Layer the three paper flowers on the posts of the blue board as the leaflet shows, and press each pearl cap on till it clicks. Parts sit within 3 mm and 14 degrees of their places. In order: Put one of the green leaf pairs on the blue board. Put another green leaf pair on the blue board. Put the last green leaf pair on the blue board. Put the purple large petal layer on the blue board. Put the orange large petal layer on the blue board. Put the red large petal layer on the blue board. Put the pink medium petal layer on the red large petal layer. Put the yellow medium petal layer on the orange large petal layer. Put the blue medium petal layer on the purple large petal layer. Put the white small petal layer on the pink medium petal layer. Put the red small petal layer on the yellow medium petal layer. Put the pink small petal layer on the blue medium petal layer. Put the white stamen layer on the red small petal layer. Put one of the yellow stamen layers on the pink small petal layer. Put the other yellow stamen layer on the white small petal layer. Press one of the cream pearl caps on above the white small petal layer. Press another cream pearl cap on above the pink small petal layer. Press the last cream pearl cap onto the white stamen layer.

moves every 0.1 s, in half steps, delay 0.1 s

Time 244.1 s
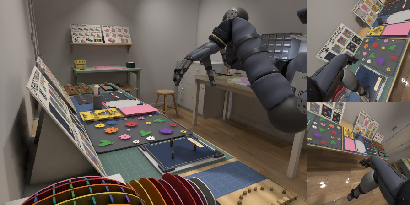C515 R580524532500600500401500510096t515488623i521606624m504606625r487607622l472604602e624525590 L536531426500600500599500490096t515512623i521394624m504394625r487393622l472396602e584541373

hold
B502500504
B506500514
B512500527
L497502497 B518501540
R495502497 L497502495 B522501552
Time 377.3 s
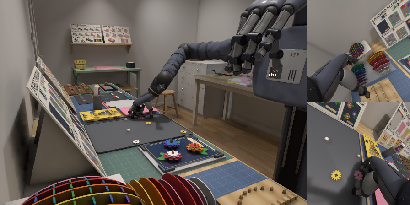C515 R487587487500600500400500499022t517521606i517573607m506543574r490540566l479539560e545510556 L545509343500600500588500548096t515512623i521394624m504394625r487393622l472396602e615519327

hold
Ri500495500
Rt500501500i500495500
Ri500498500
Ri501498499m500500499l500500499
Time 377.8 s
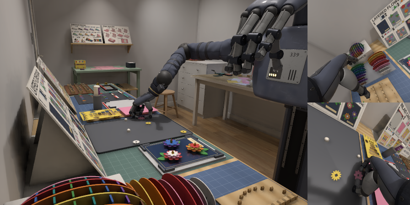C515 R487587487500600500400500499014t517526606i517566608m506543574r490540566l479539560e545510556 L545509343500600500588500548096t515512623i521394624m504394625r487393622l472396602e615519327

R500500500t500502499i501497499m500500497r500500497l500500497
Rt500503499i500496499
R500492500m500500497r500500497l501500497
R500482498m500500497r500500497l501501498
R501466494m500500497l501501498
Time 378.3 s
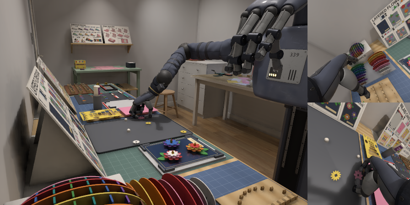C515 R487586487500600500400500499012t517527606i517565608m506544570r490540562l479539556e545510556 L545509343500600500588500548096t515512623i521394624m504394625r487393622l472396602e615519327

R505454489m500500497r500501498l500501498
R515450467500498500500
R524452440
R531470419502498499500i501496498m500501499r499501499e452492453
R535488406502498499500e440490435
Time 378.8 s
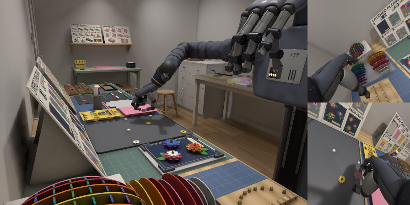C515 R492574475500600500400500498012t517527606i517566608m506544567r490541560l479540554e540508552 L545509343500600500588500548096t515512623i521394624m504394625r487393622l472396602e615519327

R538496400500498500500
R540500401500498500500
R540500401500496500500
R540500401e452504405
R538500400e458500400
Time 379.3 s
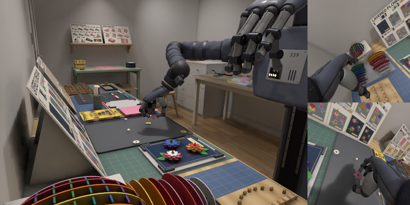C515 R503573447500600500400500495013t518527606i518566608m506544566r490542559l479540554e526508528 L545509343500600500588500548096t515512623i521394624m504394625r487393622l472396602e615519327

R538500400500498500500e466506400
R540500401e473504396
R539502405500498500500
R532504415500496500500
R526508430
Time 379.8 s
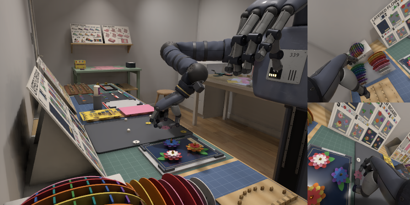C515 R513573423500600501400500494013t518527606i518566608m506544566r490542559l479540554e520510505 L545509343500600500588500548096t515512623i521394624m504394625r487393622l472396602e615519327

R518512455
R510512476
R504508491
R500504498
hold
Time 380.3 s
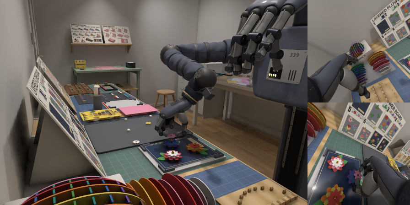C515 R516576414500600500400500493013t518527606i518566608m506544566r490542559l479540554e520513492 L545509343500600500588500548096t515512623i521394624m504394625r487393622l472396602e615519327

hold
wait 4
R501502502
R501506502
R500510502
R500510500
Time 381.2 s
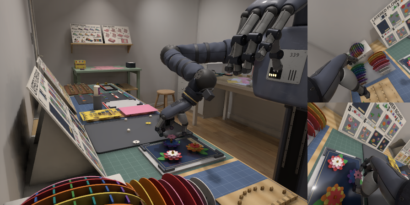C515 R517577415500600500400500493013t518527606i518566608m506544566r490542559l479540554e520513493 L545509343500600500588500548096t515512623i521394624m504394625r487393622l472396602e615519327

R500510500
R500512500e500500502
R502512500e500500502
R502512500e500504502
R500512500e500506502
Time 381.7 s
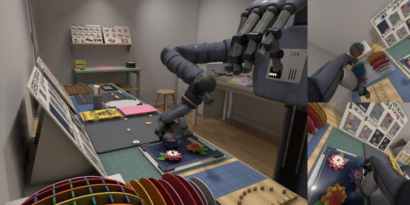C515 R517580415500600500400500493013t518527606i518565608m506544566r490542559l479540554e520514492 L545509343500600500588500548096t515512623i521394624m504394625r487393622l472396602e615518327

Re500504502
hold
hold
Rt500501499i500497499
Ri500499500
